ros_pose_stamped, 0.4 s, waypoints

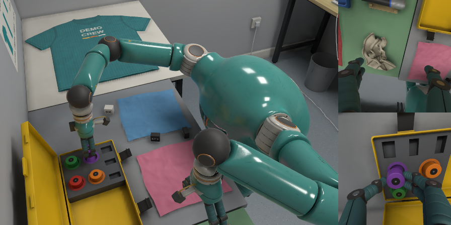R 586 -137 861, 8 -1 -100, 15 99 0, 31, tips 0 -24 145, 12 25 147, -12 25 146. L 415 312 1012, 0 0 -100, 0 -100 0, 126, tips 0 75 145, 12 -74 147, -12 -74 147. Base. Camera 657 591 1689, -34 -63 -70, -88 48 0
right_pose: {position: {x: 0.5860, y: -0.1373, z: 0.8608}, orientation: {x: 0.076, y: 0.996, z: -0.002, w: 0.039}}
right_gripper: {position: 0.0315}
right_thumb: {thumb_x: 0.0000, thumb_y: -0.0237, thumb_z: 0.1453}
right_index: {index_x: 0.0115, index_y: 0.0249, index_z: 0.1466}
right_middle: {middle_x: -0.0115, middle_y: 0.0247, middle_z: 0.1461}
left_pose: {position: {x: 0.4148, y: 0.3117, z: 1.0120}, orientation: {x: -1.000, y: 0.000, z: 0.000, w: 0.000}}
left_gripper: {position: 0.1261}
left_thumb: {thumb_x: 0.0000, thumb_y: 0.0751, thumb_z: 0.1454}
left_index: {index_x: 0.0115, index_y: -0.0740, index_z: 0.1466}
left_middle: {middle_x: -0.0115, middle_y: -0.0740, middle_z: 0.1466}
base: {forward: 0.0000, left: 0.0000, turn_left: 0.000}

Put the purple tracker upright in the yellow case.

right_pose: {position: {x: 0.5868, y: -0.1317, z: 0.8533}, orientation: {x: 0.076, y: 0.996, z: 0.002, w: 0.041}}
right_gripper: {position: 0.0168}
right_thumb: {thumb_x: 0.0000, thumb_y: -0.0107, thumb_z: 0.1412}
right_index: {index_x: 0.0115, index_y: 0.0153, index_z: 0.1444}
right_middle: {middle_x: -0.0115, middle_y: 0.0161, middle_z: 0.1440}
left_pose: {position: {x: 0.4148, y: 0.3116, z: 1.0121}, orientation: {x: -1.000, y: 0.000, z: 0.000, w: 0.000}}
base: {forward: -0.0001, left: 0.0001, turn_left: 0.000}
